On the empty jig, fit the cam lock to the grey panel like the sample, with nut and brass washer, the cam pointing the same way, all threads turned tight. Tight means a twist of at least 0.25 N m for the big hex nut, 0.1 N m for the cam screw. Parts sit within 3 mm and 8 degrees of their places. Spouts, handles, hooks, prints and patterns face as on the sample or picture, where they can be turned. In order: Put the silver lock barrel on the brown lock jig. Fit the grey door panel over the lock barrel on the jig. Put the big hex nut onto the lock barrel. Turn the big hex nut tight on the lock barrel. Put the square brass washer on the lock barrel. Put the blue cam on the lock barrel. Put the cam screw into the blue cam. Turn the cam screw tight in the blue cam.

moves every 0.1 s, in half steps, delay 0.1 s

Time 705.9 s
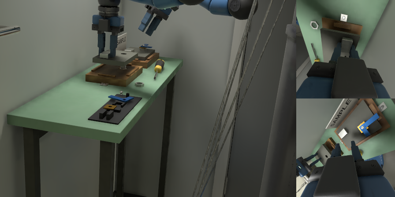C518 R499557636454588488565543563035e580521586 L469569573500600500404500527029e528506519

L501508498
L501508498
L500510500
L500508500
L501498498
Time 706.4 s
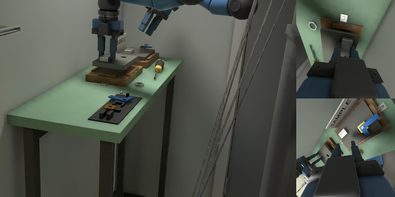C518 R499557636454588488565543563035e580521586 L469572573500600500404500527029e527505519

L501496498
hold
hold
hold
hold
L499500502
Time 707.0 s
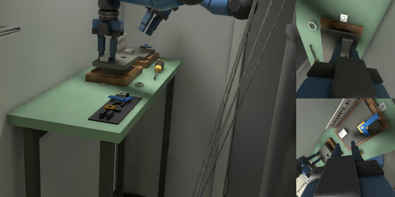C518 R499557636454588488565543563035e580521586 L469572572500600500404500527029e528505519

hold
L500500500
hold
hold
L504498498
L504498501
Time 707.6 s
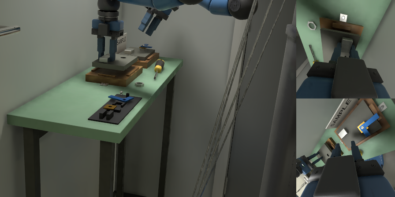C518 R499557636454588488565543563035e580521586 L468572573500600500404500527029e527505519

hold
hold
L499498502
hold
L497498500
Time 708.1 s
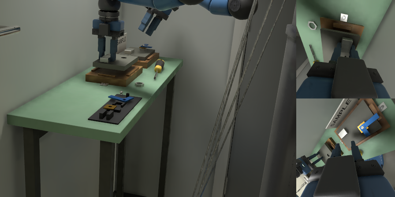C518 R499557636454588488565543563035e580521586 L469572573500600500404500527029e528505519

L498498499
L500498497
L502498497
L503498495
L504498498
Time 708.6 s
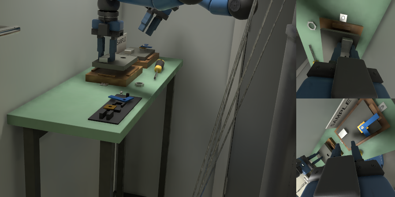C518 R499557636454588488565543563035e580521586 L468572573500600500404500527029e527505519

L503498502
hold
L499498502
hold
hold
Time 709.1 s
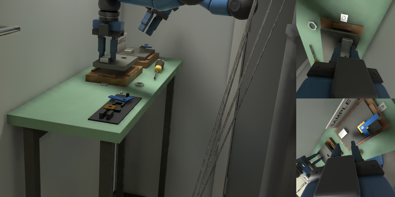C518 R499557636454588488565543563035e580521586 L469572573500600500404500527029e528505519

hold
L500500500
L500504500
L502506501
L502508501
L500508500
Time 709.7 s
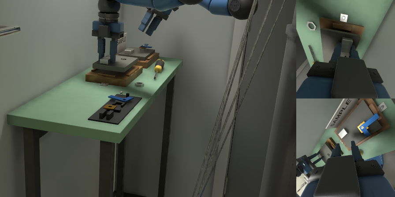C518 R499557636454588488565543563035e580521586 L469574573500600500404500527029e527505519

L500508500
L501510498
L501510498
L500508500
L502508501
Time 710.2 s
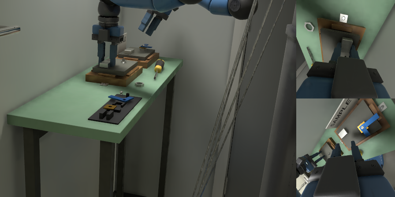C518 R499557636454588488565543563035e580521586 L469577573500600500404500527029e527505519

L502506501
hold
hold
L500500500500498500523
hold
hold
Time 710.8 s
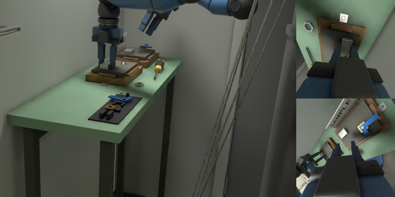C518 R499557636454588488565543563035e580521586 L469578573500600500403500526029e527505520

hold
hold
hold
hold
hold
L502478497500504500500
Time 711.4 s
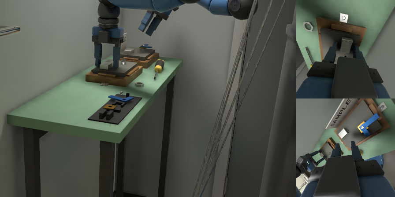C518 R499557636454588488565543563035e580521586 L469578573500600500403500526052e527505520

L508460496500510500497
L520464489500530500500
L534476483500550500500
L543486477500562500500
L546492473500566500500
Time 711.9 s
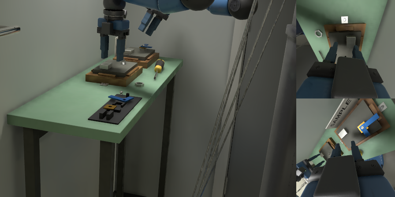C518 R499557636454588488565543563035e580521586 L474570570500600500415500552049e532509516

L546496473500566500500
L544500475498566499497
L543502477498568499500
L543506477500568500500
L544512475500566500500
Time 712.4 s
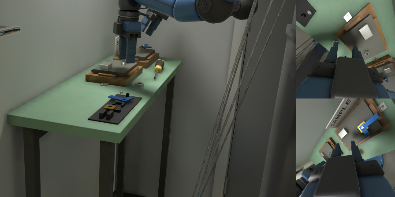C518 R499557636454588488565543563035e580521586 L487570563500600500464500593046e542515507

L542520475498562499500
L535530481500552500500
L528538485500542500497
L517538490500528500500
L508532496500514500500
